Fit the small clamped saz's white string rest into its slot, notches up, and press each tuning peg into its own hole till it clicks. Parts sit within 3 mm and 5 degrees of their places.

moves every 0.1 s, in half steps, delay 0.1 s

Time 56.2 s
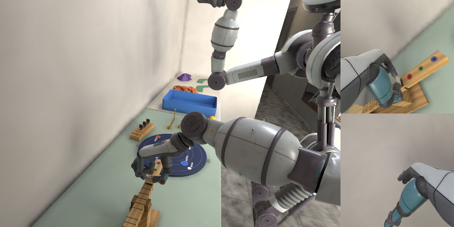C524 R518463545410506457456495590119t521486652i530630654m506630655e587575562 L494624374489597477598507482010t525464633i526422635m509444578e612556305

hold
hold
L498506500
L498510498502502502500
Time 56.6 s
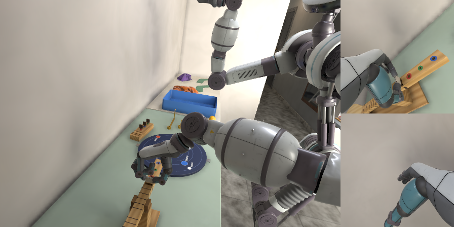C524 R519462545410506457456495590119t521486652i530630654m506630655e586575562 L494624373489597477598507481010t525464633i526422635m509444578e612557306

L498510498
L500506498
L500504500
L500506500
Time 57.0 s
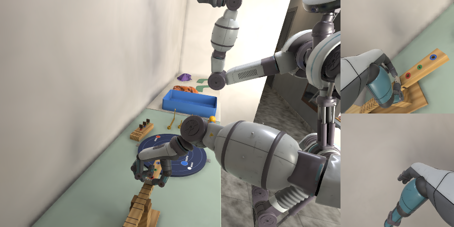C524 R518462545410506457456495590119t521486652i530630654m506630655e586575562 L494626373488597478598508481010t525464633i526422635m509444578e612557306

L500508500
L500510500
L500506500
hold
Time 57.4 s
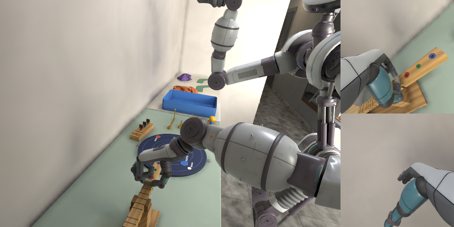C524 R518462545410506457456495590119t521486652i530630654m506630655e586575562 L494628373488597478598508481010t525464632i526422635m509444578e613558306

hold
Lt500497500i500503499
Lt500501500i500501500
Li500499500
Lt500501500
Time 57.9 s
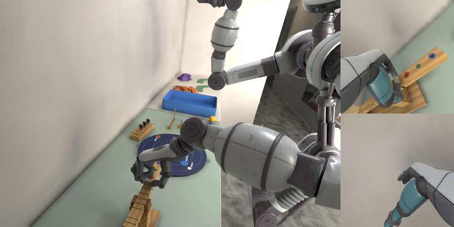C524 R518462545410506457456495590119t521486652i530630654m506630655e586575562 L494628373488597478598508481011t524464633i526422636m509444578e613558306

Lt500501500i500499499
Lt500502500
Lt500506500i499495499m500500501
Lt500506501i499493500m500501506
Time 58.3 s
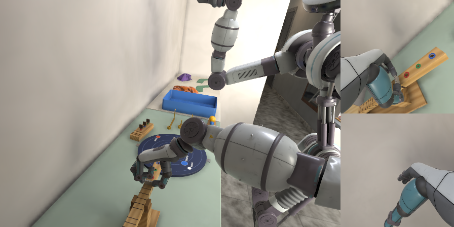C524 R518463545410506457456495590119t521486652i530630654m506630655e586575562 L494628373488597478598508481013t524465632i526420635m509444578e613558306

Li499495500m500502509
Lt500500501i500499501m500502509
Lt500498500i500501500m500500507
Lt500498500m500499505
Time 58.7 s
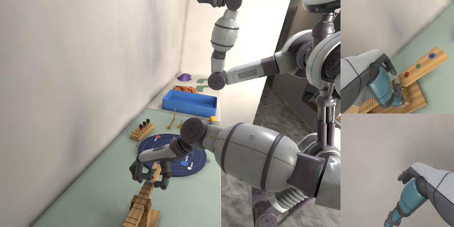C524 R518462545410506457456495590119t521486652i530630654m506630655e586575562 L494628373488597478598508481020t524471633i525414635m509447587e613558306

L500494500
L500486500m500500502
L500472500
L500460500
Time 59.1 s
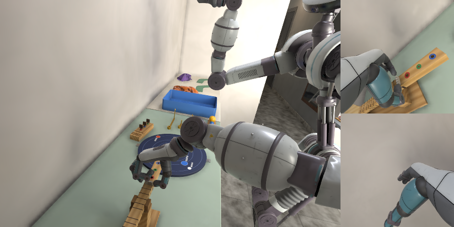C524 R518462545410506457456495590119t521486652i530630654m506630655e586575562 L494626373488597478598508481018t524469633i525415635m509446592e613557306

L500452500
L500454500
L500468500
L500486500
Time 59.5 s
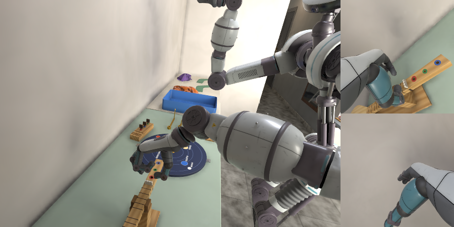C524 R518462545410506457456495590119t521486652i530630654m506630655e586575562 L494617373488597478598508481018t524469633i525415635m509446593e612553304

hold
hold
hold
Lt500503505i500495507m499500505
Lt500514515i501481517m498497525
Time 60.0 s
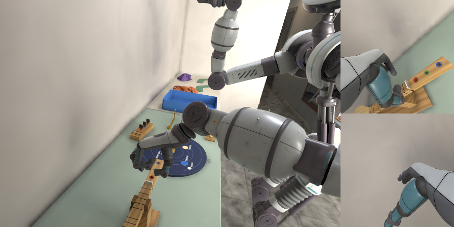C524 R518462545410506457456495590119t521486652i530630654m506630655e586575562 L494615373488597478598508481018t524469633i525415635m509446593e612552304

Lt500527519i505466518m498472550
Lt502535513i505466509m501433552
Lt499530504i506481502m502437532
Lt497517499i504494500m502457509
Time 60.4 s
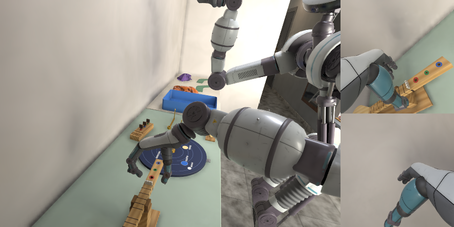C524 R518462545410506457456495590119t521486652i530630654m506630655e586575562 L494615373488597478598508481094t525502654i530376654m508400652e612552304

Li503496499m501481500
hold
Lt499499501i501499500m500499500
L499496508500502500500t499496501i500506501m500506500
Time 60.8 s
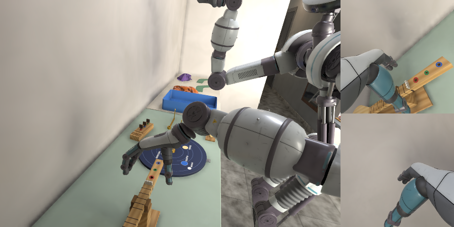C524 R518462545410506457456495590119t521486652i530630654m506630655e586575562 L494615373488597478598508481119t522513652i533371654m509371655e612552304

L498492520500504500500t500492501i500510501m500509500
L497492543500510500500t500490501i500511500m500510500
L496494569498516502500t500489501i500510500m500510500
L494498593498522502500t500492500i500510500m500511500
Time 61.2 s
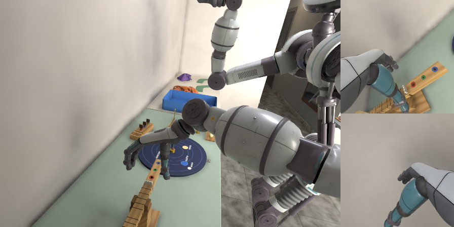C524 R519462545410506457456495590119t521486652i530630654m506630655e586575562 L493614380486597479597508475102t521505653i533383655m509382655e610555305

L492500612498528502500i500510500m500511500
L491502620496534504500t500498498i500510500m500511500
L492502626496538504500t500495500i500510500m500511500e452552554
L492502628496540504500t500492500i500511500m500511500e450544554
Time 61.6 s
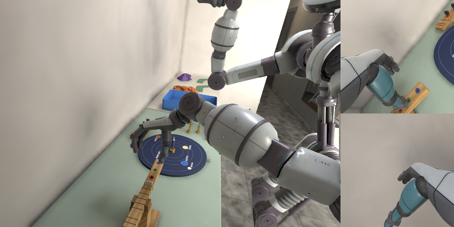C524 R518463545410506457456495590119t521486652i530630654m506630655e586575562 L491614404480596480588509454081t521497653i533396655m509396655e602568315

L492502626499542506500t500490500i500511500m500511500
L494504625498546504500t500489500i500511500m500511500
L494502625498548504500t500489500i500511500m500510500
L492504626498548504500t500489500i500511500m500510500
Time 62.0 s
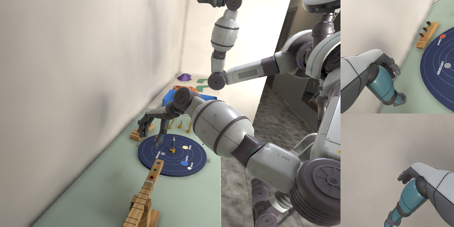C524 R518462545410506457456495590119t521486652i530630654m506630655e586575562 L489615432471595486569510428054t521485653i533410655m509410655e591577328

L492506626497548506500t500489500i500511500m500511500
L492506626497548506500t500489500i500506500m500506500
L492506626498548504500t500489500i500505500m500505500
L490506624498548504500t500489500
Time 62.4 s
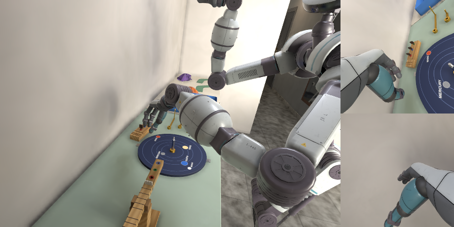C524 R518462545410506457456495590119t521486652i530630654m506630655e586575562 L487616460464593495538510408030t521471653i533422655m509421655e578582343

L490508624498546504500t500499499i500503499m500502499
L490510624498546504500t500496499i500503499m500503499
L490512624496544504500t500497500i501500500m500501500
L490514624496542504500i500499500
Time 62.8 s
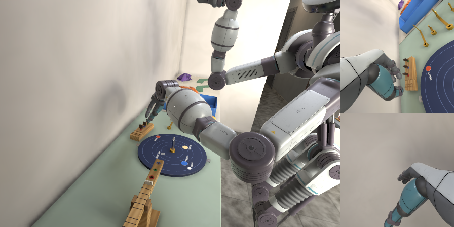C524 R518462545410506457456495590119t521486652i530630654m506630655e586575562 L484618488461592506504509400019t522465653i533426654m509425654e566583362

L492518624498540504500t500501500
L491524616498536504500t500497499i500501499m500501499
L491532604498530504500t500498500i500499500m500499500
L493540583498524502500
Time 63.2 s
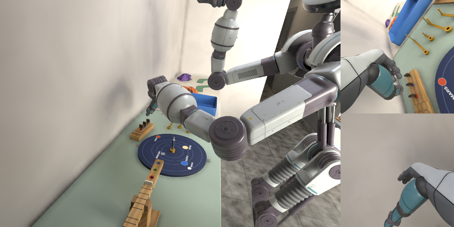C524 R518463545410506457456495590119t521486652i530630654m506630655e586575562 L482622514461591516475506403016t522462653i534425654m509425654e556583386

L495548563498520502500i500499501
L495546547500514502500
L498540534500508502500
L498526522
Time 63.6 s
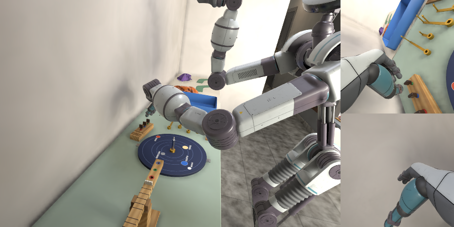C524 R518463545410506457456495590119t521486652i530630654m506630655e586575562 L481632527463591520462505407017t522461653i534424655m509424654e554584403

L499510508
hold
hold
L500502500
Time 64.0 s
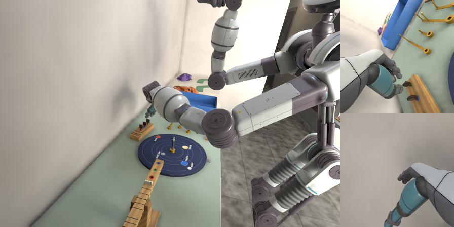C524 R518462545410506457456495590119t521486652i530630654m506630655e586575562 L481634529463591520462505408017t522461653i534424655m509424654e554585406

L498514500
L498526500500502500500
L498532500e502504504
L498530500
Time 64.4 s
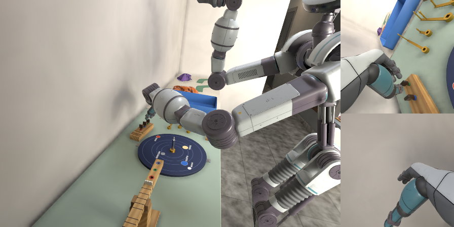C524 R518463545410506457456495590119t521486652i530630654m506630655e586575562 L481638529463591521461505408017t522461653i534424655m509424654e555586407

L500526498
L500520500
L500510500
hold
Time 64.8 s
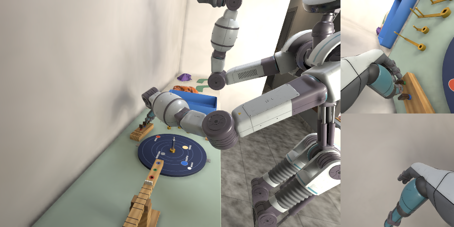C524 R518462545410506457456495590119t521486652i530630654m506630655e586575562 L480643529463591521461505408017t522461653i534424655m509424654e556587408

hold
Lt500498500i500502500m500502500
Lt500495500i500505500m500505500
Li500506500
Lt499496500i500506500m500505500
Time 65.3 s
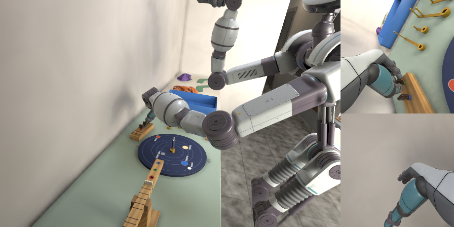C524 R518462545410506457456495590119t521486652i530630654m506630655e586575562 L481643529463591521461505408010t522458653i534427655m509427655e556587408

Lt499496500i500506500m500505500
Lt500501500i500501500m500505500
Lt501492497i499504498m500503498
Lt502482493i498508496m499506496
